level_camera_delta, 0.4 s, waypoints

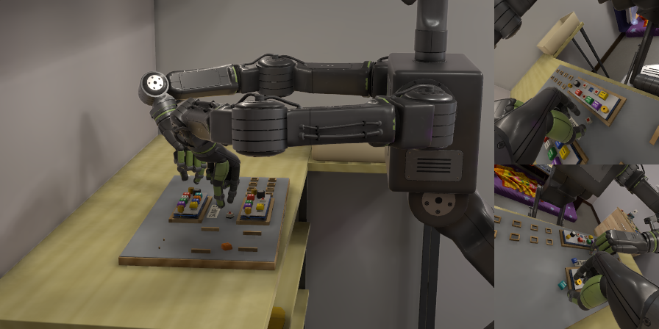R -131 512 1823, 0 100 0, 74 0 -67, 11, tips 15 28 124, 15 65 125, 7 43 74, -10 40 66, -22 39 59. L -47 523 1682, 1 100 1, -49 1 -87, 10, tips 15 -29 125, 16 -64 126, 6 -44 75, -10 -40 66, -21 -39 59. Base. Camera 581, 0 26 97, 100 0 0

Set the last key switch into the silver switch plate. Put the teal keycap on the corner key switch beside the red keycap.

R508524510501501499499t500500500i500500500m500500499r500500500l500500500 L510520495499497501499t500500500i500500500m500500500r500500500l500500500 B500500500
